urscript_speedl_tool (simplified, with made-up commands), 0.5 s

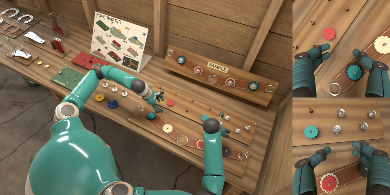R 339 1026 561, 37 84 38, 82 -11 -55, 50, tips 0 -34 145, 12 33 146, -12 34 147. L 50 1028 726, 49 86 12, 3 12 -99, 53, tips 0 36 145, 12 -34 147, -12 -35 146. Base. Camera 1949, -2 80 61, 100 3 0

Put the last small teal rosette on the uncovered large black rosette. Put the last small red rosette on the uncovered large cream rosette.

right: speedl(in_tool([0.096, -0.154, 0.059, 0.17, 0.08, -0.33]), a=5)
right: rq_move(147)
right: set_thumb([0.000, 0.000, 0.000])
right: set_index([0.000, 0.000, 0.000])
right: set_middle([0.000, 0.000, 0.000])
left: speedl(in_tool([0.086, -0.077, 0.075, -0.01, 0.05, 0.05]), a=5)
left: rq_move(148)
left: set_thumb([0.000, 0.000, 0.000])
left: set_index([0.000, 0.000, 0.000])
left: set_middle([0.000, 0.000, 0.000])
set_base([0.000, 0.000, 0.000])
